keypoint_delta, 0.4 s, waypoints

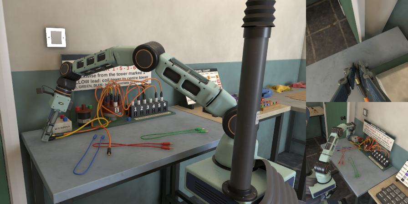R -428 363 903, -36 91 -19, -46 1 89, 13. Base. Camera 387, 0 23 97, 100 -2 0

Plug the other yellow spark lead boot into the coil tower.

R523499474511500495515500466
